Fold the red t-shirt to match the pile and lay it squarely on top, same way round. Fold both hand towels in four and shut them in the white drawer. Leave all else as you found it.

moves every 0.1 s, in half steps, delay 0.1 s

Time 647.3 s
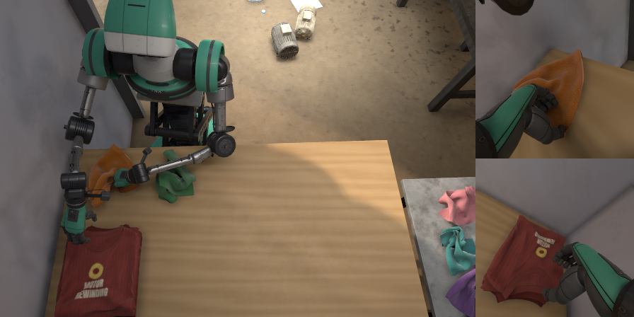C566 R370796310500600500477500403057t515511624i521583626m504583625r487583622l473586610e347787403 L385841370500600499597500477032t516473623i521427625m504424624r488425621l472423609e481805398

Lt502484495m500509499r500506500l500506500
L498504502t500498500i500506499m500506500r500508500l500508500
L498504502t499506503i500502500m500503501r500507500l500507500
L496504502t499507504i500501501r500505500l500505500
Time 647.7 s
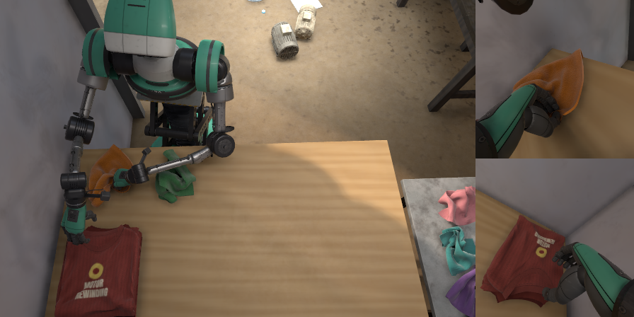C566 R370796310500600500477500403057t515511624i521583626m504583625r487583622l473586610e347787403 L384841370500600499597500477004t517456618i520438623m504434623r488433621l472431609e481805398

L496506501t499508503i500499501m500500501r500501500l500501500
Lt499510504i501496502m500498502r500499500l500498500
L498506502t499512503i501494502m500497502r500497500l500497500
L496506502t499508503i500496502m500499502r500499500l500499500
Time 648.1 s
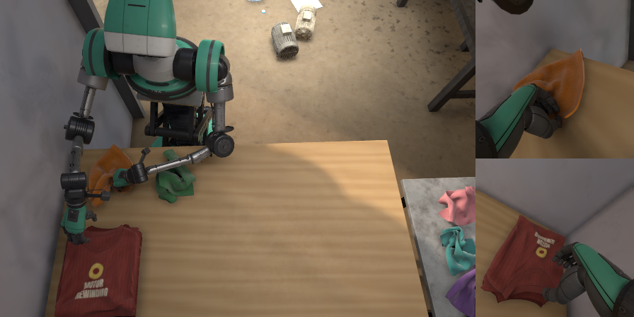C566 R370796310500600500477500403057t515511624i521583626m504583625r487583622l473586610e348787403 L383841370499600499597500477014t515466623i521438624m504436624r488434622l472432609e480805398

L496508502t500500501m500499501r500505500l500505500
L496508501t501493499i500501500m500501500
Lt502483495i500506498m500503499r500505500l500505500
L496506501t503477491i500510497m500505498
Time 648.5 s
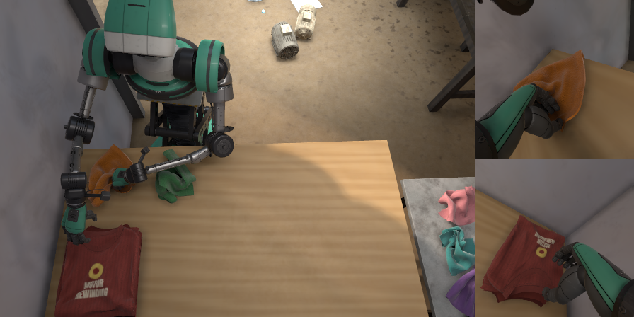C566 R370796310500600500477500403057t515511624i521583626m504583625r487583622l473586610e348787403 L383841370500600499597500477012t515465623i521439624m504437624r488439622l472437609e480805398

Lt503477490i500512496m500506498
L496504502i499511496r500501500l500501500
L496506502t502481491i499512496m500505499r500502500l500502500
L496506502t502480490i499513496r500502500
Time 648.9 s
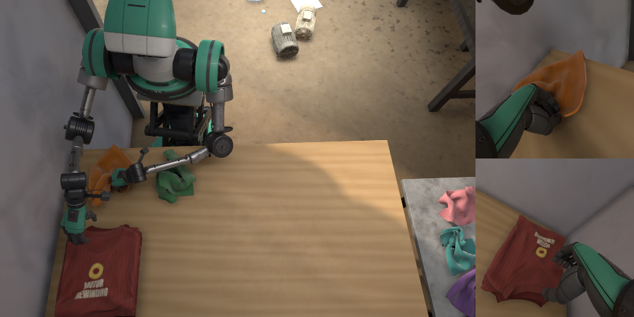C566 R370796310500600500477500403057t515511624i521583626m504583625r487583622l473586610e347787403 L382841371500600499597500477000t516456621i521441624m504441623r488441622l472439610e479805398

L496506501i500514496m501505499r500502500l501502500
L496506501t503479489i500514495m501505498r500502500l501502500
L494506501t503478489i499514495m500506498r500502500l500502500
hold
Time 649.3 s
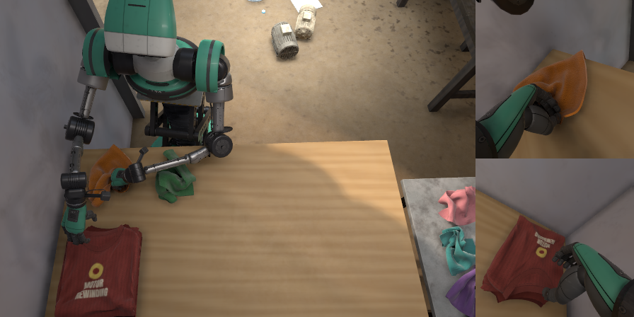C566 R370796310500600500477500403057t515511624i521583626m504583625r487583622l473586610e348787403 L381841371500600499597500477000t516457622i521442624m504442623r488444622l473442610e478805398

Lt502477488i499515494r500501500l500501500
Lm501506498r500501500l500501500
Lr500501500
Lt503476488l500501500
Lr500501500
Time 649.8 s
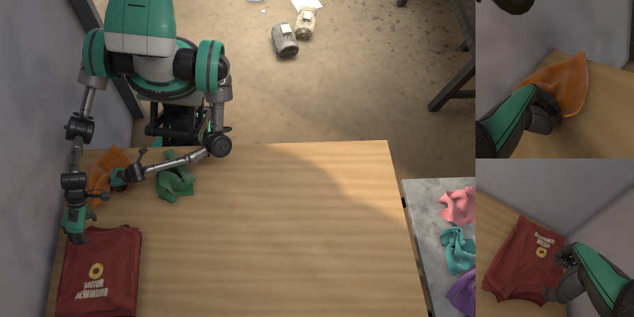C566 R370796310500600500477500403057t515511624i521583626m504583625r487583622l473586610e347787403 L381841371500600499597500477000t516456622i521442625m505443624r488446622l472444610e478805398

hold
Li498516494
hold
Ll500501500
Lm500506498
L500508500r500501500
L500494500500498500500
L498482500500494502500m500506497
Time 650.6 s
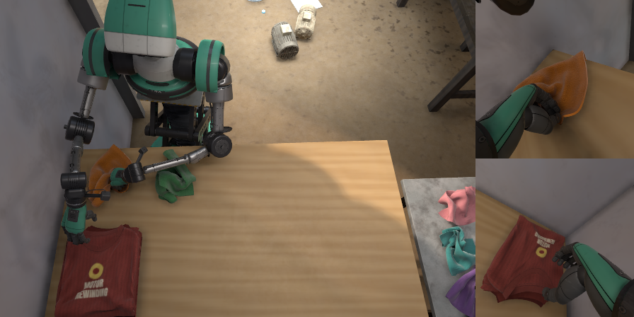C566 R370796310500600500477500403057t515511624i521583626m504583625r487583622l473586610e347787403 L381840371499600500597500477000t516456622i520442625m504444624r488447622l472445610e478805398

L498460498501492504500t503476488i500517493
L498436498502492504500t503482491m500505498l500501500
L500420498502492504500
L500414498501492504500r500501500
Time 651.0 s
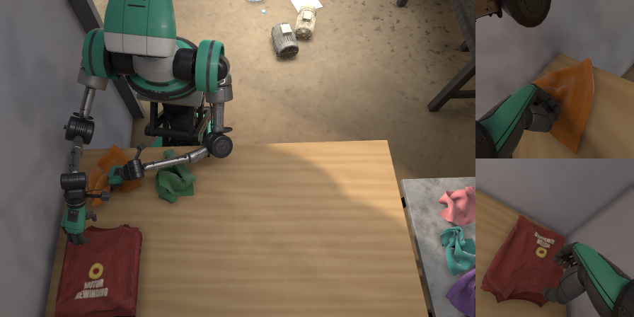C566 R370796310500600500477500403057t515511624i521583626m504583625r487583622l473586610e347787403 L380829370497600501598503483000t515448619i521443625m504447623r488447622l472445610e479803396

L500430498501494504500t500508505i500503500m500501502r500505500l500506500
L502462498r500502500l500502500
L500490500i500505500m500502501
Li499506499m500502500
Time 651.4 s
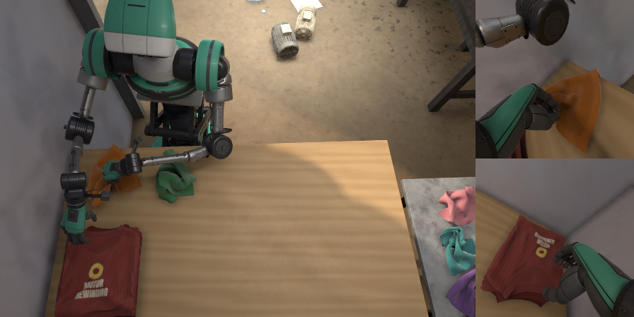C566 R370796310500600500477500403057t515511624i521583626m504583625r487583622l473586610e347787403 L380820370495600501599505485000t516456624i522444626m504448625r488450622l472448609e478801394

L500500500m499500500
Lt500501500i500503500m500499500r500499500l500498500
L502502500t500501500
L502506502500502498500t500507500i500495500m500494500r500493500l500494500
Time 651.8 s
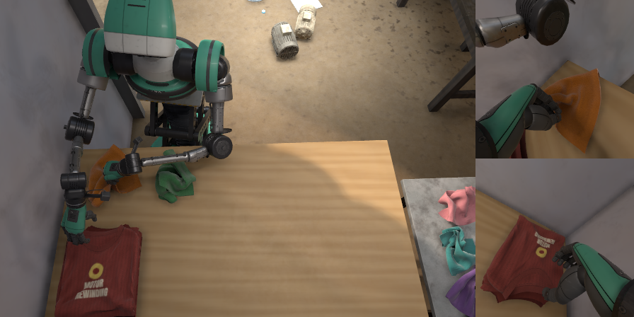C566 R370796310500600500477500403057t515511624i521583626m504583625r487583622l473586610e347787403 L380820370495600501599505485000t515458625i521446626m504448625r488449622l472446609e478801394

L502510502500504498500i500498499m500495500r500494500
L502512502500504498500i500496499m500495500r500494500l500494500
L502512500500504498500m500499500r500498500l500498500
L502512502t500505500i500494500m500495500r500495500l500494500
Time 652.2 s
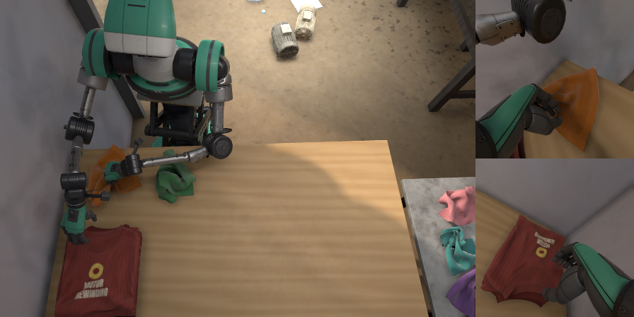C566 R370796310500600500477500403057t515511624i521583626m504583625r487583622l473586610e347787403 L381823370497600501598504483006t515464625i521443625m504442625r488442621l472440609e478801395

L502510502500504498500t500504500m500497500r500497500l500498500
L502512502500504498500t500505500i500495500m500495500r500495500l501495500
L502512500498504498500t500502500m500498500r500498500l501498500
L502516500500504498500t500505500i500495500m500494500r500495500l500494500
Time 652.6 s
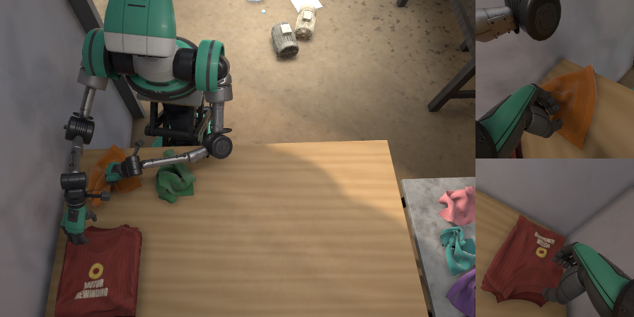C566 R370796310500600500477500403057t515511624i521583626m504583625r487583622l473586610e347787403 L381825370498600500598502480017t515469624i521437625m504437625r488437621l473435609e478802395

L502518500499506496500t500503500i500497500m500497500r500497500l500498500
L500520502499506496500t500506500i500495500m500495500r500495500l500494500
L498524502t500502500i500498500m500498500r500498500l500499500
L500530502t500506500i500495500m500495500r500495500l500494500
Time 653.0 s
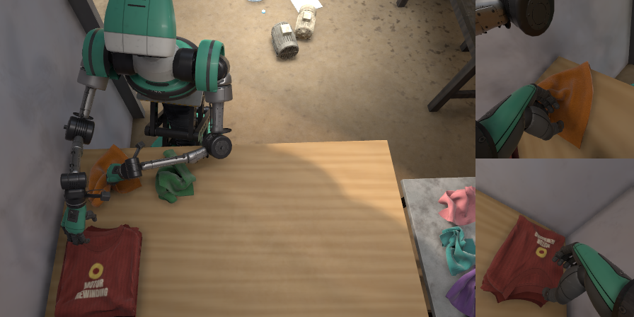C566 R370796310500600500477500403057t515511624i521583626m504583625r487583622l473586610e347787403 L381829370500600500597500477027t515474624i521432625m504432625r488432621l473430610e478802395

L500532502t500510500i500491500m500490500r500490500l500490500
L500532502t500515500i500486500m500486500r500488500l500485500
L500532500t500517500i500484500m500484500r500486500l501487500
L500528500t500514500i500487500m500487500r500486500l501490499
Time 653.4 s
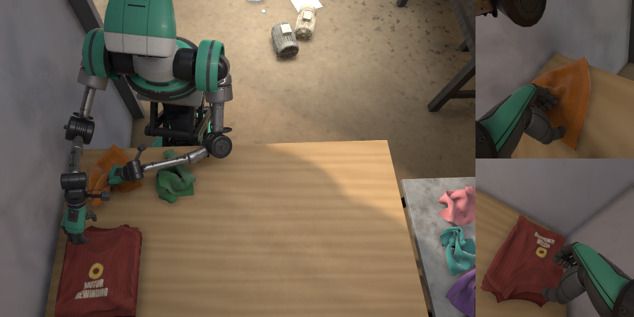C566 R370796310500600500477500403057t515511624i521583626m504583625r487583622l473586610e347787403 L382836371500600500597500477057t515489625i521417625m504417625r487419622l472414610e478804397

L500522500
L500512502l499496499
L500506500l499497499
hold
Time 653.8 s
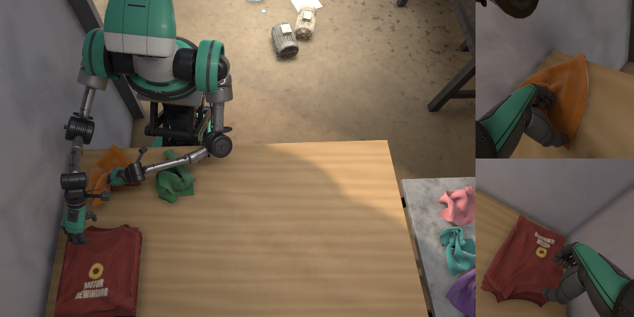C566 R370796310500600500477500403057t515511624i521583626m504583625r487583622l473586610e347787403 L382839370500600500597500477073t515498625i521410625m504410625r487409622l472408608e478805398

hold
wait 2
L500502502
L500506502
L500508502
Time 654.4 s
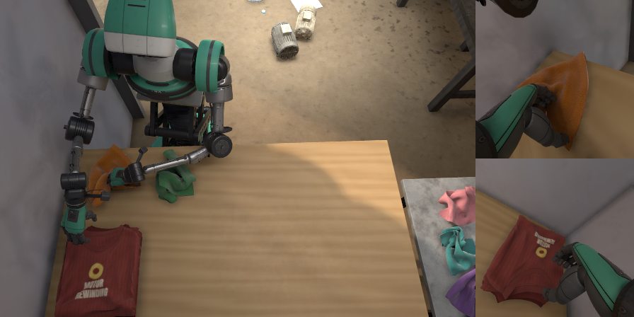C566 R370796310500600500477500403057t515511624i521583626m504583625r487583622l473586610e347787403 L382840371500600500597500477073t515498625i521410625m504410625r487409622l472407608e478805398

L500508500
L500510500
L500510500
Lt501499500
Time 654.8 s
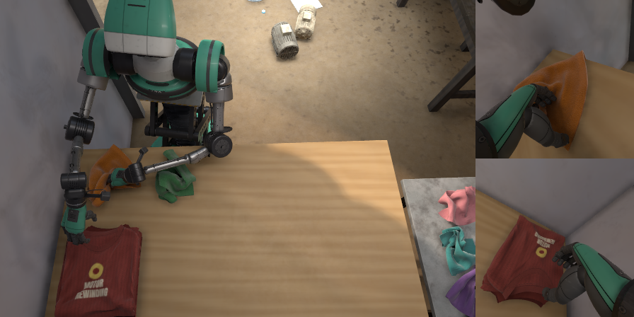C566 R370796310500600500477500403057t515511624i521583626m504583625r487583622l473586610e348787403 L381841371500600500597500477073t515498624i521410625m504410625r487409622l472407608e478805398

Li499499500
Lm500499500
hold
Lt501498500m500499501
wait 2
Lt501497500i500501500m500501500r500501500l500501500
Lt500494500i500503500r500506500l500505501
Lt501487501i500506501m500503500l500505501
Lt501482500i500509500m500505500r500506500l500503500
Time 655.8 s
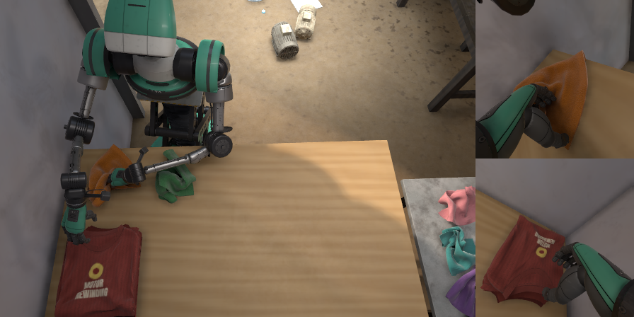C566 R370796310500600500477500403057t515511624i521583626m504583625r487583622l473586610e347787403 L381841371499600500597501477070t515496624i521410625m504411625r487412621l473413610e478805398

Lt501486500m500505500r500504500l500500499
L502510500t501488499i500508500m500506500r500505500l499501498
Lt500493499i500507500m500506500r500507500l500506499
L502508500t500497500i500504500m500504500r500505500l500505499
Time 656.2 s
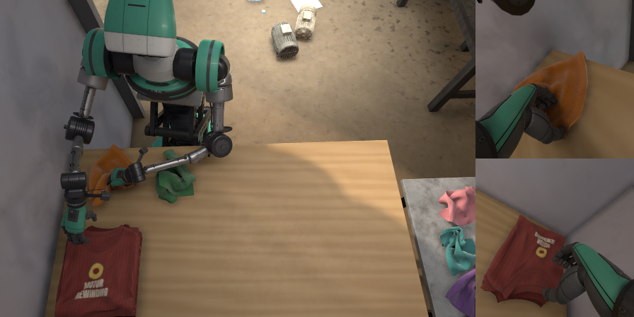C566 R370796310500600500477500403057t515511624i521583626m504583625r487583622l473586610e347787403 L381841371499600500597500477048t515481624i521419626m504417625r487417621l473419611e478805398

Lt500505500i500499500m501500500r500499500l499496499
Lt500510500i500496500m500497500r500495500l499491499
Lt500511500i500495500m500496500r500495500
Lt500510501i500495500r500495500
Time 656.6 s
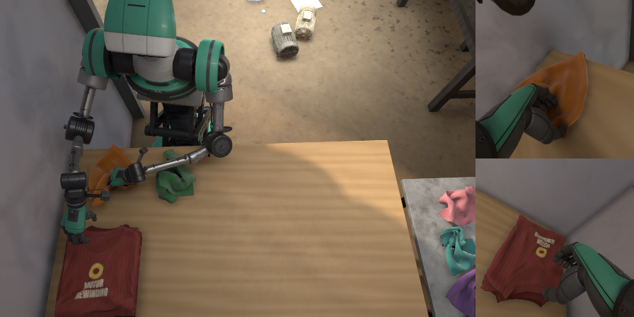C566 R370796310500600500477500403057t515511624i521583626m504583625r487583622l473586610e347787403 L381841371499600500597501477051t515485624i521419625m504418625r487417621l472415609e479805398

Lt500508501i500496500m500497501
Lt500507500i500497500l500499500
Lt500502500i500499500m500500501r500500501l500501500
Lt501495500i500502500m500501500r500506500l500505500
Lt501484499i500508500m500503500
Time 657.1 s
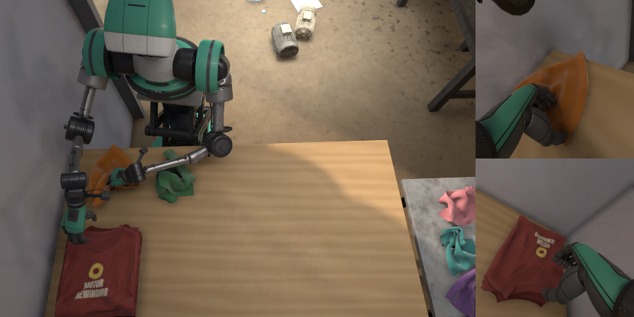C566 R370796310500600500477500403057t515511624i521583626m504583625r487583622l473586610e347787403 L381841371500600500597500477062t515492624i521415625m504416625r487415622l472414609e478805398

Lt502474497i500513499m500506499l500503500
Lt502475496i500513499m500508499r500504500l500503500
Lt501485497i500511499m500509499r500508500l500507500
L502508500t500496499m500507500r500509500l500508500
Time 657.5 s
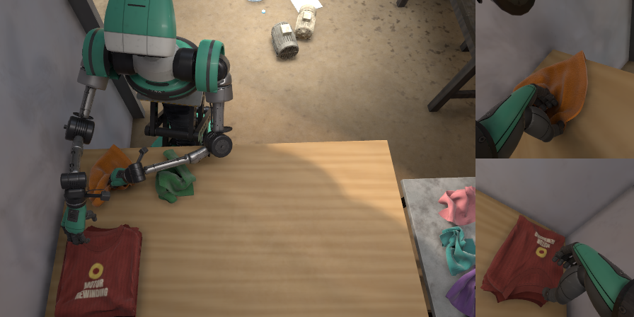C566 R370796310500600500477500403057t515511624i521583626m504583625r487583622l473586610e347787403 L381841371499600500597501477027t516467622i521427625m504423624r487421621l472420609e478805398

Lt499503501i500503499m500503500r500506500l500505500
Lt499512503i500497501m500498501r500499500l500498500
Lt499517503i500492501m500495501r500495500l500494500
Lt499517502i500491501m500494501r500494500l500493500
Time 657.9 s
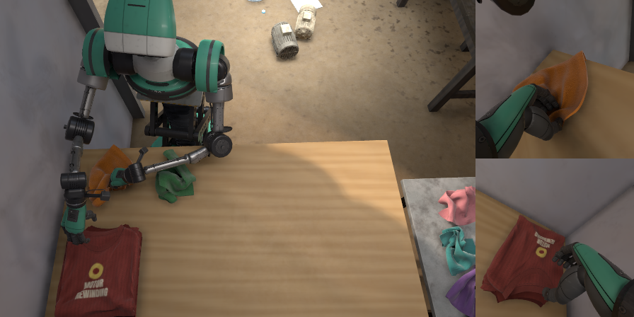C566 R370796310500600500477500403057t515511624i521583626m504583625r487583622l473586610e347787403 L381841371499600500597501477028t515471623i521429625m504427624r487426621l472424609e478806398

Lt500514501i500491501m500494501r500494500
Lt500512501i500493501
Li500495500m500497501
Lt500503501i500499500m500499501l500502500
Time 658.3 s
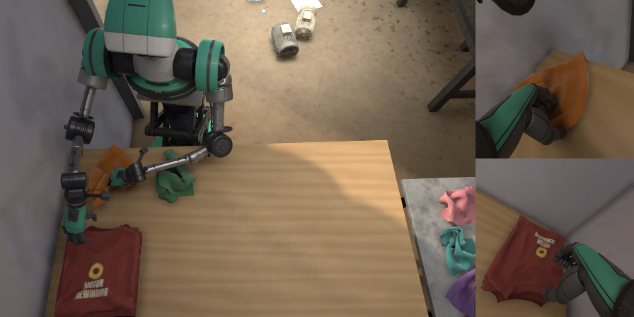C566 R370796310500600500477500403057t515511624i521583626m504583625r487583622l473586610e348787403 L381841371499600500597501477049t515486624i521421626m504421625r487420621l472419609e478805398

Lt501495500i500503500r500506501l500506500
Lt501485498i500508499m500503499
Lt502474495i500513498m500506499
Lt502472493i500514498m500508499r500504500l500502500
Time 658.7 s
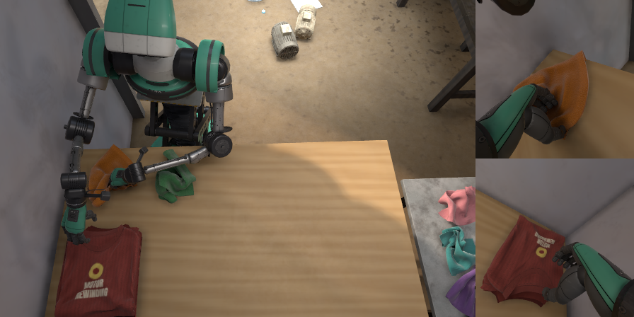C566 R370796310500600500477500403057t515511624i521583626m504583625r487583622l473586610e347787403 L381841371499600500597500477032t515473623i521428625m504424624r487425622l472424609e478805398

Lt502482495i500511498m500507499r500506499l500504500
Lt500496500i500506500m500505500r500507500l500506500
Lt500504502i500501500r500505500l501504500
L504508498t499512504i500496501m500499501r500501500l501499500
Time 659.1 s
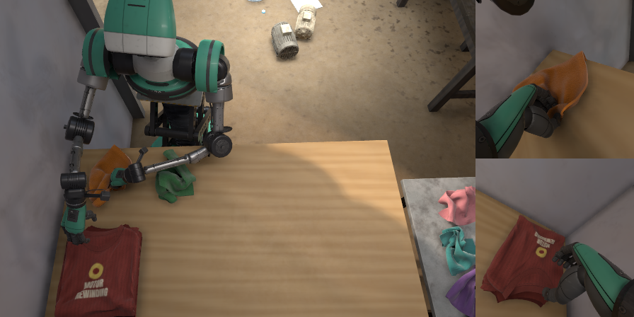C566 R370796310500600500477500403057t515511624i521583626m504583625r487583622l473586610e347787403 L381841371499600500597501477010t516459620i521436624m504431624r487431622l472430609e478806398

Lt499518504i500492501m500497501r500497500l500496500
Lt499517503i500492501m500496501r500496500l500496500
Lt499514502i500492501r500496500
Li500496502m500499502r500499500l500501500
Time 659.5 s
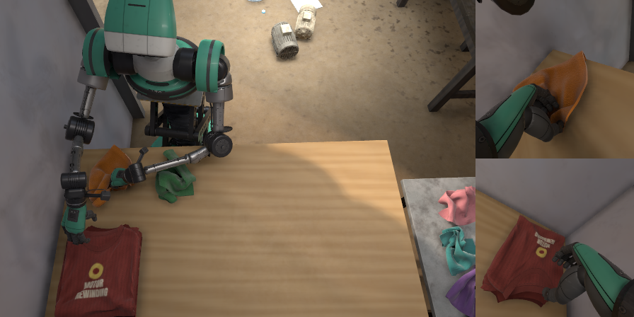C566 R370796310500600500477500403057t515511624i521583626m504583625r487583622l473586610e348787403 L381841371499600500597501477031t515475623i521430624m504429624r487428621l473426609e478805398

Lt500502501i500497501m500499501r500503500l500504500
Lt501493499i500502500m500501500r500505500l500505500
L502510500t501486498i500505499m500502499
Lt501485497i500506499
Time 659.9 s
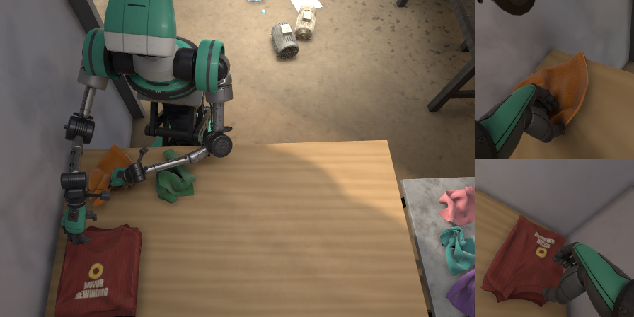C566 R370796310500600500477500403057t515511624i521583626m504583625r487583622l473586610e348787403 L381841371499600500597501477026t515471623i521430625m504430625r487431621l472430609e478805398

L502508500t502481494i500510498m500505499r500502500l500501500
Lt502484495i500510498m500506499r500503500l500502500
L504508499t501488496i499509498m501506499r500504500l500503500
Lt500493498r500504500l500504500
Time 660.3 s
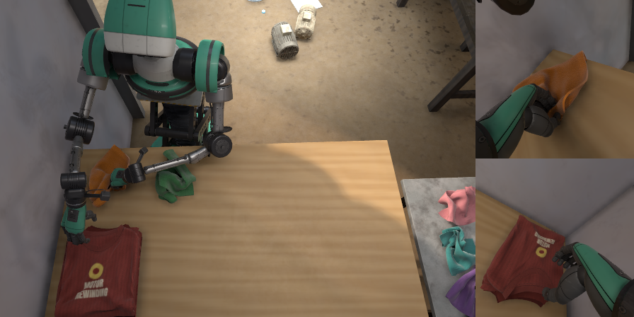C566 R370796310500600500477500403057t515511624i521583626m504583625r487583622l473586610e347787403 L381841371499600500597501477004t517456619i521438624m504436623r487435621l472433609e478806398

L504508499t500493498i500507499m500504500r500504500l500504500
Lr500504500
L504510498t501489495i500510497m500505499r500504500l500503500
Li499510497
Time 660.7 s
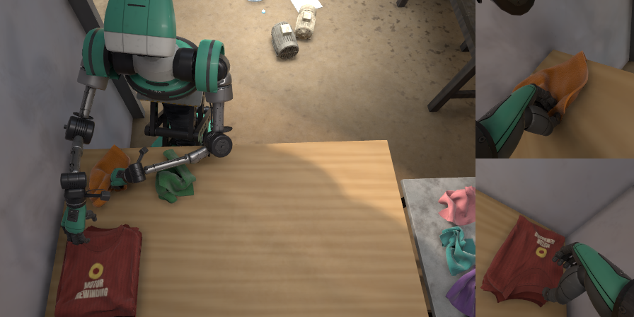C566 R370796310500600500477500403057t515511624i521583626m504583625r487583622l473586610e347787403 L381841371499600500597501477002t517455620i521438624m504439624r487439621l472437609e478806398

L504510499t501484493i499513496m500506499r500503500l500502500
Lt502483492
Lt502482491i500515495m501506498r500502500l500501500
Lt502482491m501506498r500502500l500502500
Lt502481491r500502500
L504508499i499516495m500507498r500502500
hold
Lt501481490r500502500l500501500
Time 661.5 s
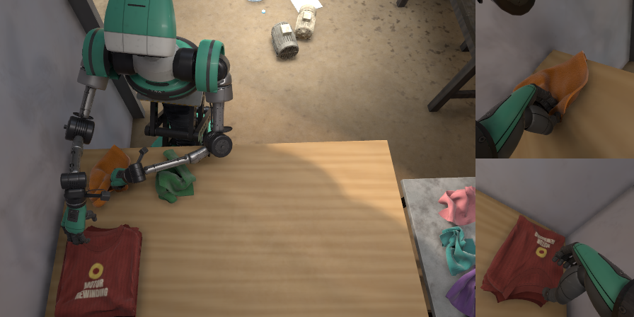C566 R370796310500600500477500403057t515511624i521583626m504583625r487583622l473586610e348787403 L381841371499600500597501477000t517455621i522439625m504441624r487443622l472441609e478806398

L504510499t502480490i499517494m500508497r500502500
hold
Ll500501500
Lt501479490m501507497r500502500
hold
hold
Lt501479489i498518493m501508497l501501500
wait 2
L502500500500500500500
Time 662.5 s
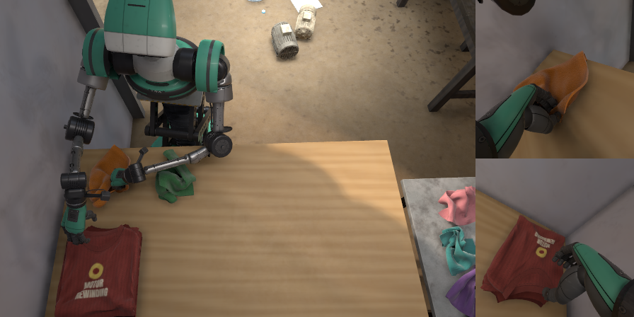C566 R370796310500600500477500403057t515511624i521583626m504583625r487583622l473586610e348787403 L381841371499600500597501477000t517454621i522438625m504441625r487445622l473443609e478805398

L502498500502500498500
L500492500
L500482500500498500500
L498474500
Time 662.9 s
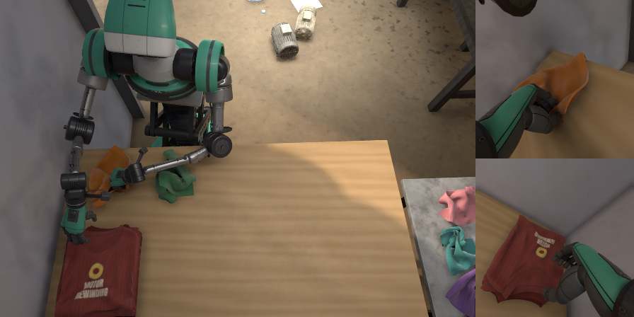C566 R370796310500600500477500403057t515511624i521583626m504583625r487583622l473586610e348787403 L381839370499600500597501477000t517454621i521438625m504441625r487445622l473443609e478805398

L500474500500498502500
L498474500
L498474500502498500500
L498474500
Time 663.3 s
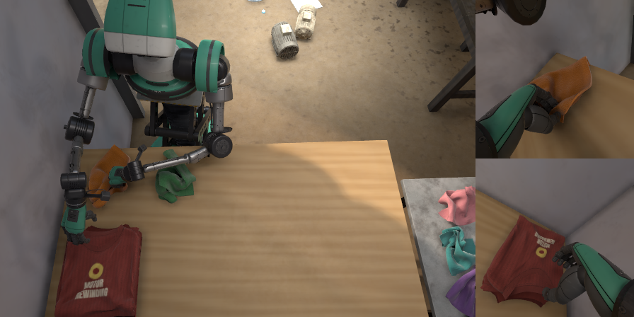C566 R370796310500600500477500403057t515511624i521583626m504583625r487583622l473586610e348787403 L381834370499600501598501478000t517454621i521438625m504441625r487445622l473443609e478804397

L498474500500498502500
L498480500500498502500
L498484500
hold
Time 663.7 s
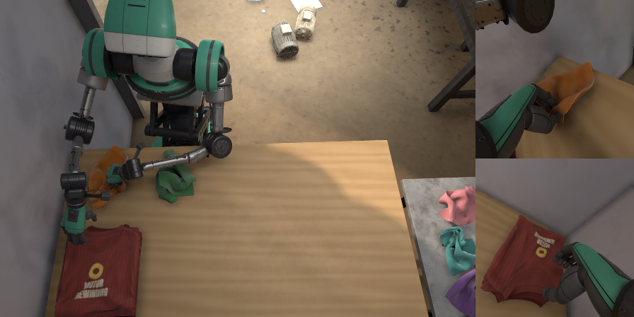C566 R370796310500600500477500403057t515511624i521583626m504583625r487583622l473586610e347787403 L380830370498600501598502479000t517454621i521438625m504441625r487445622l473443609e478803396

hold
hold
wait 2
L502484500500496502500
L502468500501494504500
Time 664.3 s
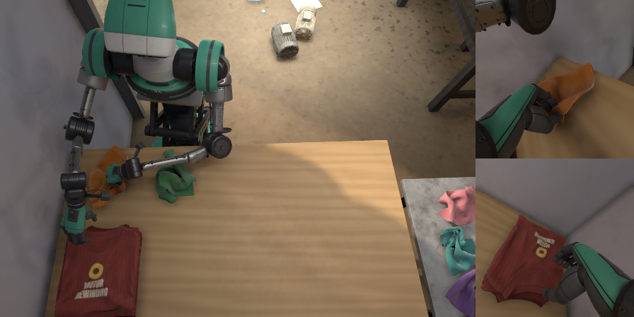C566 R370796310500600500477500403057t515511624i521583626m504583625r487583622l473586610e347787403 L380829370497600501598503480000t517454621i521438625m504441625r487445622l473443609e478803396

L502446498501492506500
L500432498501492506500
L499422496501492506500
L501422496501492506500i499519493
